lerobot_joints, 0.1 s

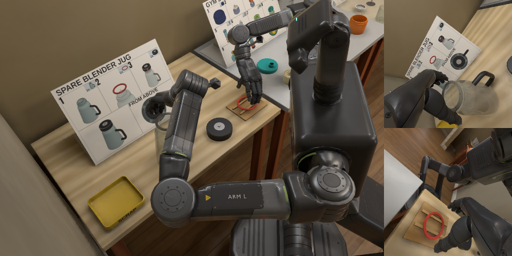R joints 92 103 -92 129 125 -85 -115, 224 -336 74, 17 16 -97, -68 74 0, 94, tips 15 -8 124, 21 101 125, 4 101 125, -13 102 121, -28 100 105. L joints 98 14 -74 107 59 -87 37, 471 -61 195, 20 18 -96, -67 74 0, 95, tips 15 8 124, 21 -101 125, 4 -102 125, -12 -102 121, -28 -99 105. Torso joints 206. Base. Camera 233 613 940, 16 -65 -75, -99 -15 -8
{"right_j1.pos": 92.4, "right_j2.pos": 102.7, "right_j3.pos": -92.4, "right_j4.pos": 129.0, "right_j5.pos": 125.3, "right_j6.pos": -84.6, "right_j7.pos": -114.8, "right_grip.pos": 98, "right_thumb_x.pos": 15.2, "right_thumb_y.pos": -7.7, "right_thumb_z.pos": 124.2, "right_index_x.pos": 21.1, "right_index_y.pos": 101.0, "right_index_z.pos": 125.4, "right_middle_x.pos": 4.1, "right_middle_y.pos": 101.2, "right_middle_z.pos": 125.3, "right_ring_x.pos": -12.8, "right_ring_y.pos": 102.4, "right_ring_z.pos": 121.5, "right_little_x.pos": -27.9, "right_little_y.pos": 99.7, "right_little_z.pos": 104.8, "left_j1.pos": 97.6, "left_j2.pos": 14.3, "left_j3.pos": -74.1, "left_j4.pos": 107.1, "left_j5.pos": 59.3, "left_j6.pos": -86.7, "left_j7.pos": 36.8, "left_grip.pos": 99, "left_thumb_x.pos": 15.0, "left_thumb_y.pos": 7.9, "left_thumb_z.pos": 124.0, "left_index_x.pos": 20.8, "left_index_y.pos": -101.4, "left_index_z.pos": 125.1, "left_middle_x.pos": 4.3, "left_middle_y.pos": -102.0, "left_middle_z.pos": 125.1, "left_ring_x.pos": -12.3, "left_ring_y.pos": -102.3, "left_ring_z.pos": 121.5, "left_little_x.pos": -27.6, "left_little_y.pos": -99.0, "left_little_z.pos": 105.1, "t1.pos": 206.2, "forward.pos": 0.0, "left.pos": 0.0, "turn_left.pos": 0.0}

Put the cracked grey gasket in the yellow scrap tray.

{"right_j1.pos": 92.4, "right_j2.pos": 102.7, "right_j3.pos": -92.4, "right_j4.pos": 129.0, "right_j5.pos": 125.3, "right_j6.pos": -84.6, "right_j7.pos": -114.8, "right_grip.pos": 98, "right_thumb_x.pos": 14.8, "right_thumb_y.pos": -7.7, "right_thumb_z.pos": 124.3, "right_index_x.pos": 21.1, "right_index_y.pos": 101.2, "right_index_z.pos": 125.3, "right_middle_x.pos": 4.4, "right_middle_y.pos": 101.8, "right_middle_z.pos": 125.3, "right_ring_x.pos": -12.9, "right_ring_y.pos": 102.3, "right_ring_z.pos": 121.5, "right_little_x.pos": -28.5, "right_little_y.pos": 102.1, "right_little_z.pos": 103.8, "left_j1.pos": 97.1, "left_j2.pos": 14.4, "left_j3.pos": -74.5, "left_j4.pos": 107.3, "left_j5.pos": 58.7, "left_j6.pos": -86.3, "left_j7.pos": 37.0, "left_grip.pos": 98, "left_thumb_x.pos": 15.0, "left_thumb_y.pos": 8.0, "left_thumb_z.pos": 124.0, "left_index_x.pos": 20.9, "left_index_y.pos": -101.7, "left_index_z.pos": 125.2, "left_middle_x.pos": 4.3, "left_middle_y.pos": -101.8, "left_middle_z.pos": 125.1, "left_ring_x.pos": -12.3, "left_ring_y.pos": -102.6, "left_ring_z.pos": 121.5, "left_little_x.pos": -28.2, "left_little_y.pos": -101.6, "left_little_z.pos": 103.7, "t1.pos": 206.3, "forward.pos": -0.2, "left.pos": 0.1, "turn_left.pos": 0.0}
